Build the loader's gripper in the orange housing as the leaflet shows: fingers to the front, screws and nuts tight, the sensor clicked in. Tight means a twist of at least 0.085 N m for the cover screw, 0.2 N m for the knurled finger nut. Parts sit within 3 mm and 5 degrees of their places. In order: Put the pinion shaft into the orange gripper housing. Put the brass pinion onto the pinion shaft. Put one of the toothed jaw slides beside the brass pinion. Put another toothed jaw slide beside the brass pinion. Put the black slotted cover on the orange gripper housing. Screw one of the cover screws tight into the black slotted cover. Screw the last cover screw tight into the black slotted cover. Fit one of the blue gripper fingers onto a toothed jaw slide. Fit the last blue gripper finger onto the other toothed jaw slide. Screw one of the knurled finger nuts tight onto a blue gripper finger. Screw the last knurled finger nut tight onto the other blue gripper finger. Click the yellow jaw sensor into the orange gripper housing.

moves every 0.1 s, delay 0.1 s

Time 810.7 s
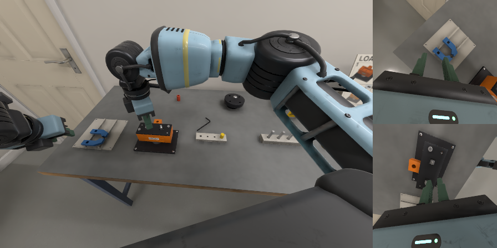C548 R473583326500600501550501414013e549526312 L398587314466583545579500561038e367527233 E486547

R553499487500474500500e555496505 L495524518499455499500e530501557
R554500487500473499500 L496523516500458499500e530508550
R553501486500473500500 L498519514500464499500e527509540
R553503486500473500500 L499516510500472499500
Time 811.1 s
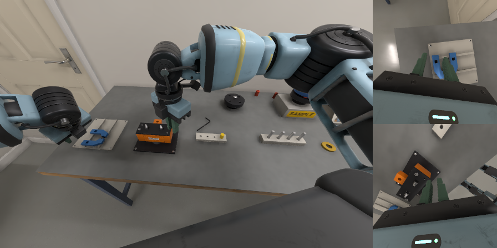C548 R493583320500600502576501435013e567525314 L396595321449584519535500594038e377528251 E486547

R553504487500473500500 L499510507500481500500
R553505487500474499500 L500506504500488500500
R553506486500474499500
R553506486500474500500 L500501500
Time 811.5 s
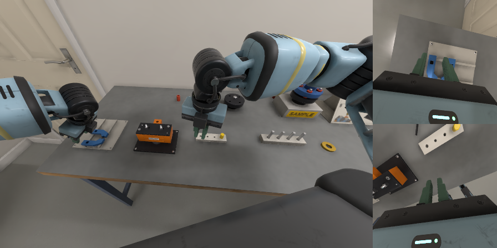C548 R518585314499600502597501474013e595529309 L396600324446584505509500600038e384532260 E486547

R553506487500474500500e552509475 L499500500500500500500
R552506487500474499500e551507471 L500500500
R552506487500474499500
R552507487500474499500
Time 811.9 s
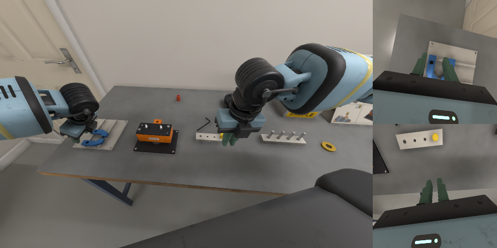C548 R538587308499600501600501508013e612532300 L396600323446584505509500600038e384532260 E486547

R552507487500474499500
R551507487500474500500
R551507488500473500500
R552508488500473499500
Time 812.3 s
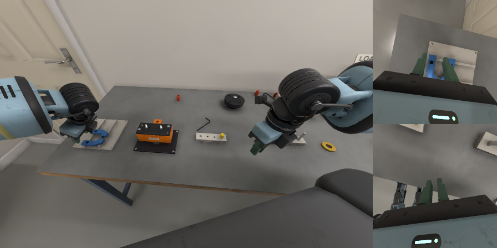C548 R560590303499600501589501545013e632538282 L396600323446584505509500600038e384532260 E486547

R552508488501474499500
R551508487501474499500
R551508487500474499500
R552508488500474499500e511515439 Le501500500
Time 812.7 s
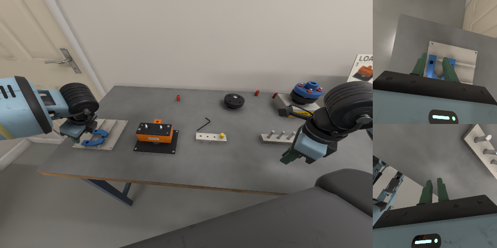C548 R583594297499600501566500576013e645544256 L396600323446584505509500600038e384532260 E486547

R552508488500473499500e506516441 Le501500500
R551508488500473500500e501514444
R552508488501474499500e497508449
R552509488501474499500e494508454
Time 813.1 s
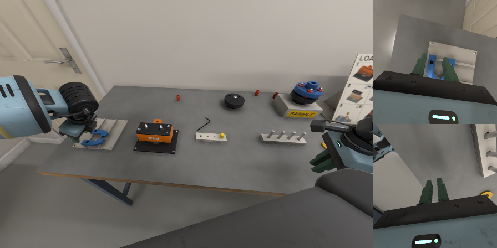C548 R605597291499600500532500595013e648550230 L396599324446584505509500600038e384531260 E486547

R551509488500474499500e493506461
R547508489500476499500e493504469
R529505493500485499500
R510502498500494499500
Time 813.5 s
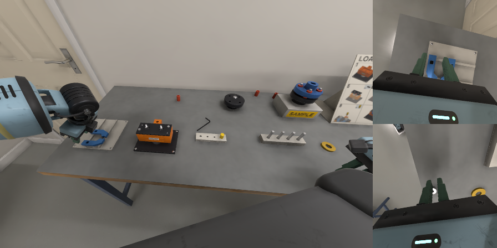C548 R626601286499600500498500600013e646553213 L396600324446584505509500600038e384531260 E486547

hold
hold
hold
hold
R514502497500493500500
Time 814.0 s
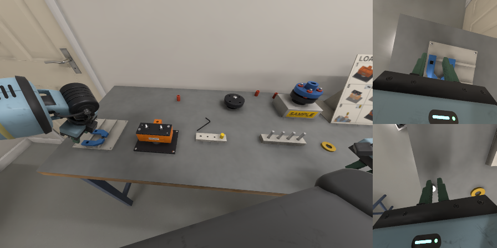C548 R626602286500600500495500600013e645553211 L396600324446584505509500600038e384531260 E486547

R526504494500487500500
R524504494500489500500
R515503497501493500500
R507501499e499505497
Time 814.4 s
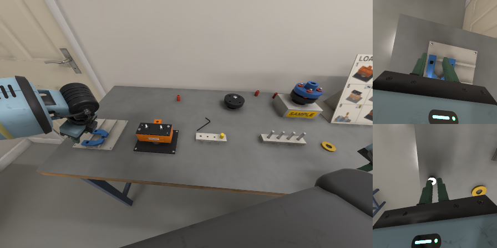C548 R635603284499600500481500598013e644552207 L396600324446584505509500600038e384531261 E486547

R502500499500499500500e498505499
R500500500e500501500
hold
hold
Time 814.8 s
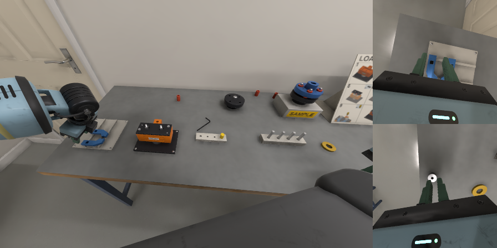C548 R636603283499600500479500598013e644553207 L396600323446584505509500600038e384531260 E486547

hold
L500504499
L500509498500499500500
L500516498
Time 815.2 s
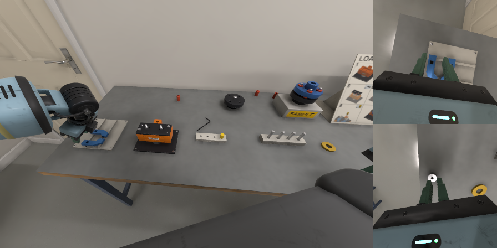C548 R636603283499600500479500598013e644553207 L396600323446584505509500600038e384531260 E486547

L500519499500499500500
L500517499
L500512499
L500506500
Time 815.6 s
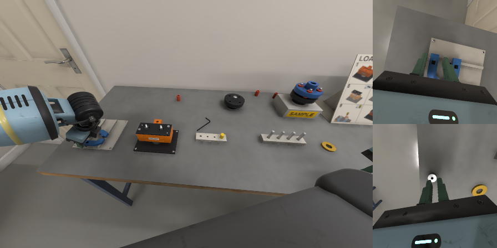C548 R636603283499600500479500598013e644553207 L396607323446584504508500600038e384535261 E486547

hold
hold
hold
L500500500500500500462
hold
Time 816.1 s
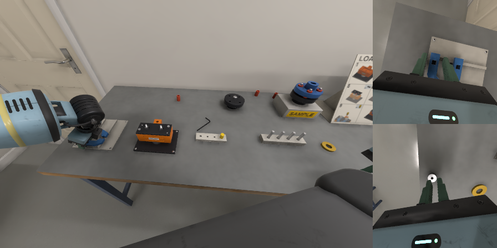C548 R636603283499600500479500598013e644553207 L396609323446584504508500600038e384536262 E486547

hold
hold
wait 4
L501495500
L503489500500502500500
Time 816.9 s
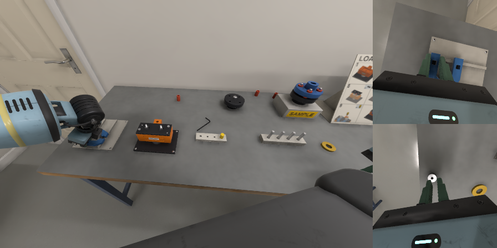C548 R636603283499600500479500598013e644553207 L396609323446584504508500600021e384536262 E486547

L510486502500507500500
L518485503500513500500
L529482506500521500500
L538480507500527500500
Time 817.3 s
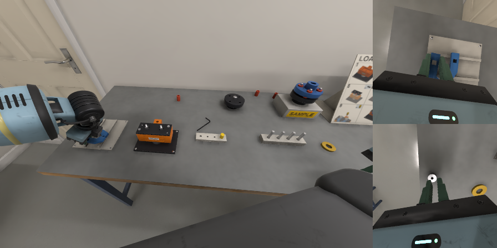C548 R636603283499600500479500598013e644553207 L400603323446584510518500598021e384533261 E486547

L546479508500532500500e505484502
L551480508500535500500e507483502
L554480509500537500500e508485503
L555482508500538499500e506489502
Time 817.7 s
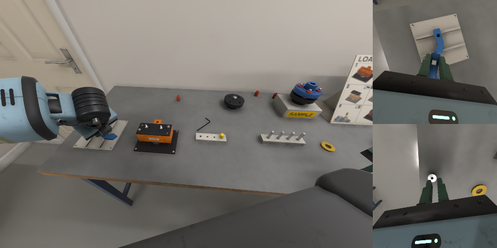C548 R636604283499600500479500598013e644554207 L422594327458584535565500576021e388526262 E486547

L556481508500538499500e507491503
L556483507500538499500e508492504
L552487505499536500500e507494504
L547488505500532500500e508495505
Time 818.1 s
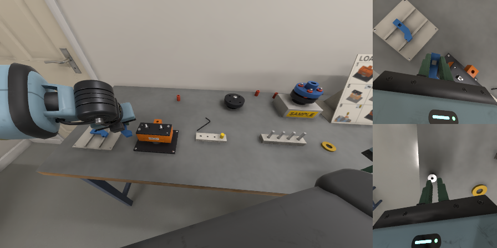C548 R636603283499600500479500598013e644553207 L446586331484584552595500530021e391522264 E486547

L537493504500525499500
L528496503500518499500
L517502501500511499500
L508505500500506500500
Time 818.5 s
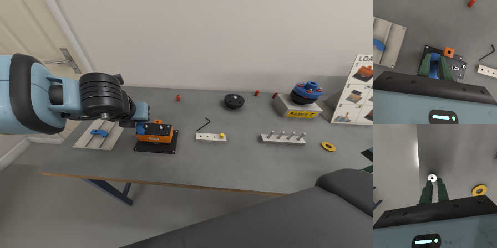C548 R636603283499600500479500598013e644553207 L460584332501584554600499498021e393522266 E486547

L503504500
hold
hold
hold
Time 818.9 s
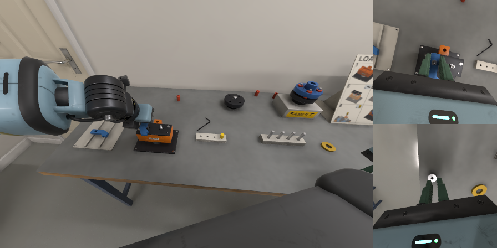C548 R636603283499600500479500598013e644553207 L462585332504584554600499493021e393523266 E486547

L499504500
L500508500499500500500
L500510500
L500508500
L500505500
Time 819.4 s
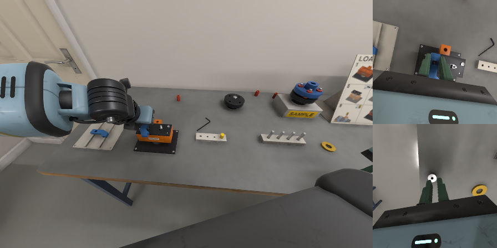C548 R636603283499600500479500598013e644553207 L462588332504584554600499493021e394524267 E486547

hold
hold
L501503500
L501506500501500500500
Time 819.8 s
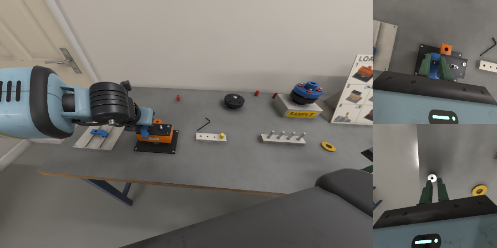C548 R636603283499600500479500598013e644553207 L462589332504584553600499493021e394526267 E486547

L500507500
L500506499
hold
hold
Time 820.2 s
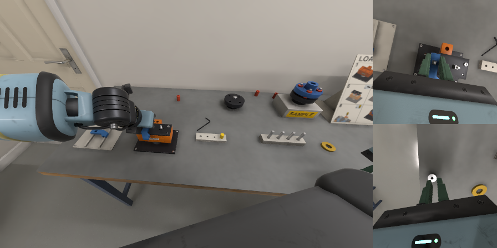C548 R636603283499600500479500598013e644553207 L462591332504584554600500493021e394527268 E486547

hold
L500501500499500500517
hold
hold
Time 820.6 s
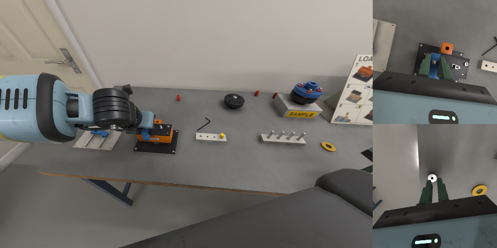C548 R636603283499600500479500598013e644553207 L462592332504584554600499493027e394527268 E486547

hold
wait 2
L500495500
L498489500e500490497
L493483502501495500500
